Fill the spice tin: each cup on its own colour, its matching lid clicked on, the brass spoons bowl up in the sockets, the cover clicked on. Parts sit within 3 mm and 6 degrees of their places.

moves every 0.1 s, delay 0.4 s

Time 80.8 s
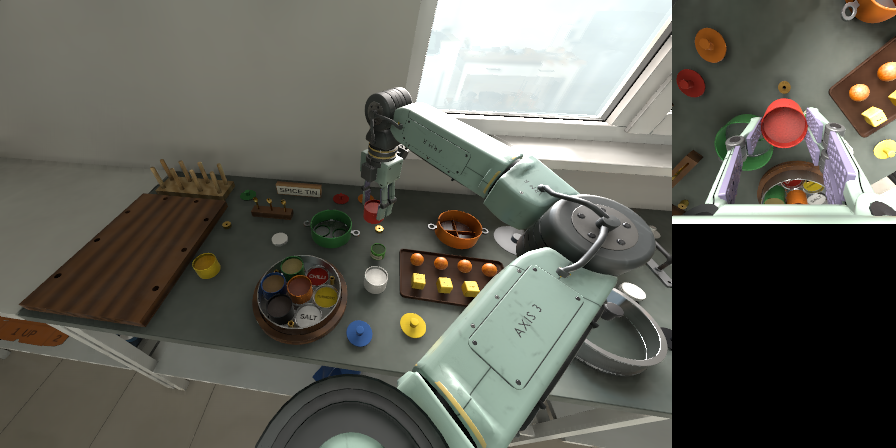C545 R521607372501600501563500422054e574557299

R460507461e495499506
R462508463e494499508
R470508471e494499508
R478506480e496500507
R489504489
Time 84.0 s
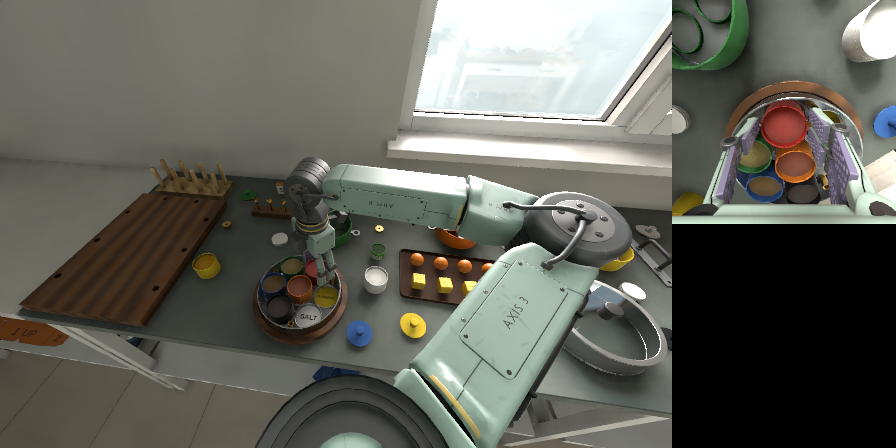C545 R489623339500600500564500423063e572559303

R516494499500481500500
R516498498499481500500e510512490
R516500498499481500500
R517501499500480500500
R516501498500480500500
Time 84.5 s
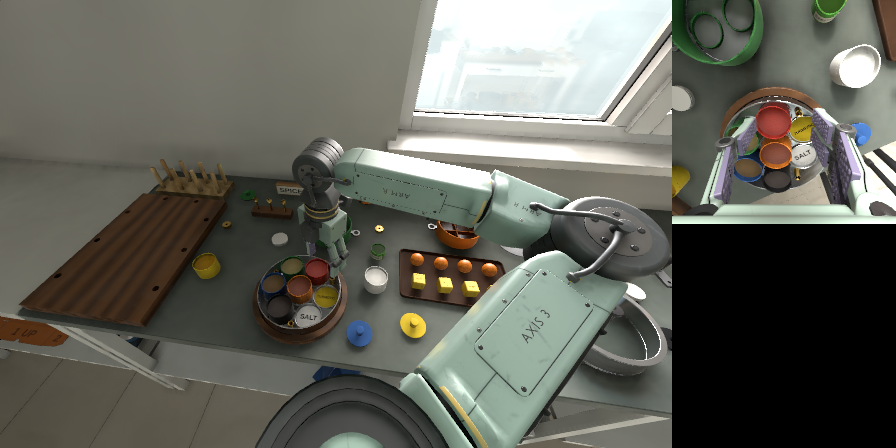C545 R495615339500600501582501443070e576558297

R516501498500481499500
R516501499500481499500
R516501499500481500500
R516501498500480500500
R516502498500481500500
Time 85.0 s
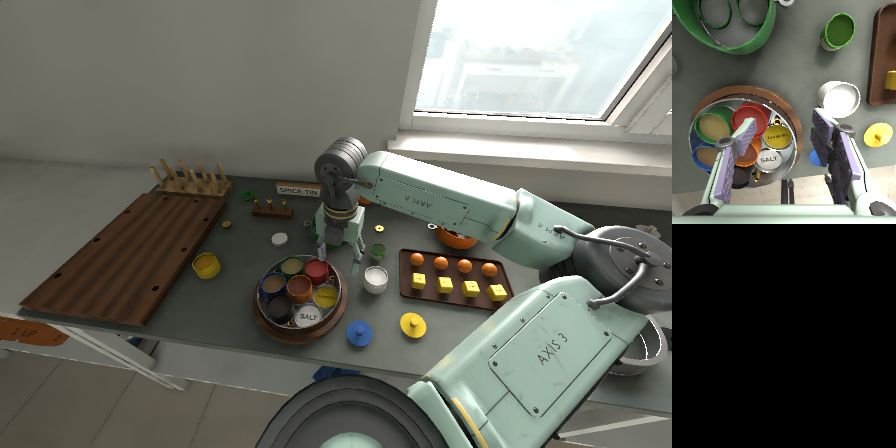C545 R504615338500600500597500476070e581564291

R516503498500481500500
R516503499500481500500
R516503499500481500500e506493484
R516503499500481499500e505491485
R516504498500480499500e505501487
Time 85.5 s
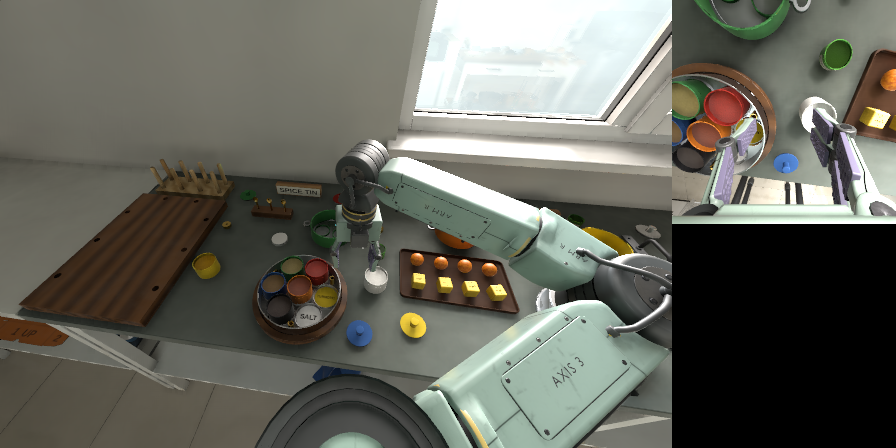C545 R512616337499600500599501511070e585569285

R515505498500481500500e506509487
R515505498500482500500
R512504499500486500500
R508503500500490500500
R505502500500495500500
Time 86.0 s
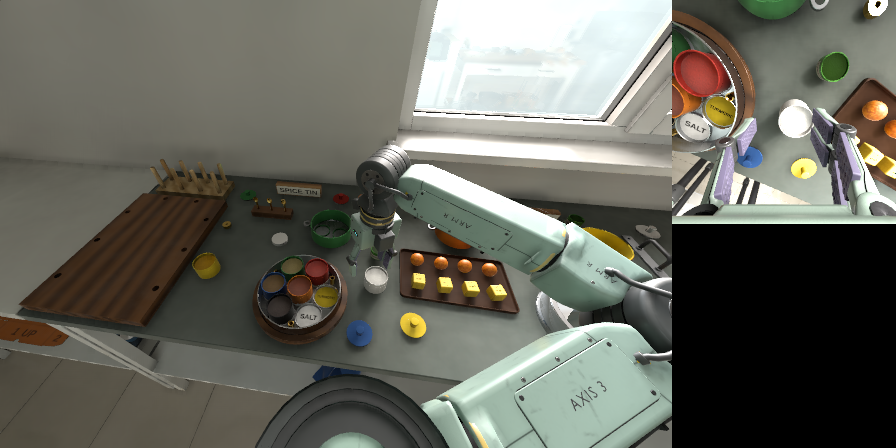C545 R521618336500600500589500546070e588569277

hold
hold
hold
R499509500
R499518499500499499500
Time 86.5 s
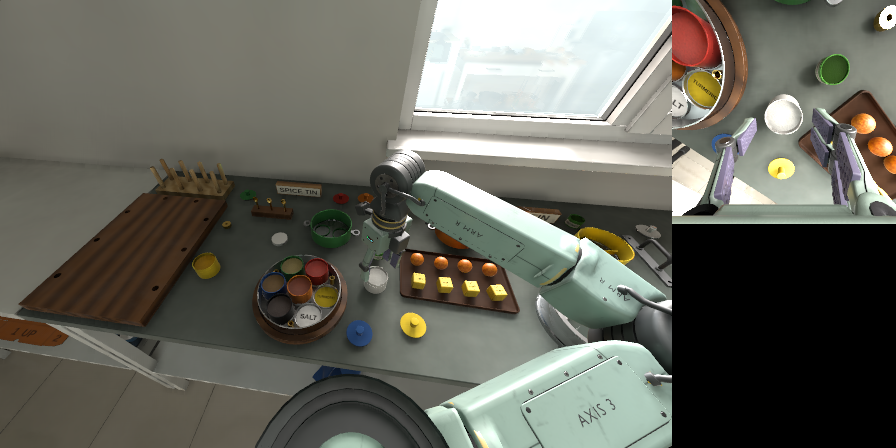C545 R525619336499600500581501559070e589572274

R499519499
R500514500
R500509501
R500505500
hold
R500501500
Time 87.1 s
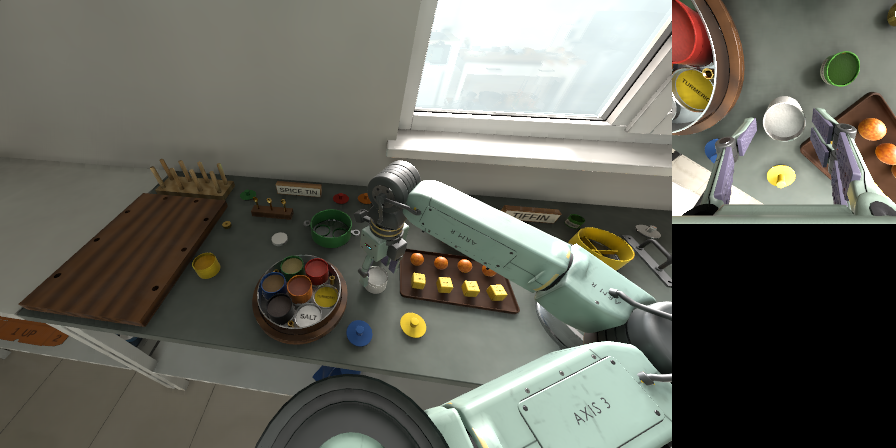C545 R524626336500600500580500560070e590574274

R500500500500500500460
R500500500500500500460
R500500500500500500460
R500500500500500500460
R500500500500500500460
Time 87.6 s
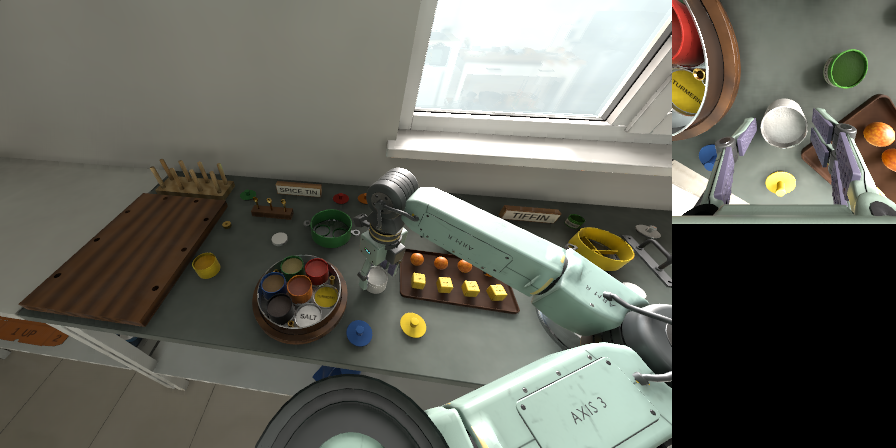C545 R524628336500600500580500560070e590575274

R500500500500500500490
R500500500500500500490
R500500500500500500490
hold
hold
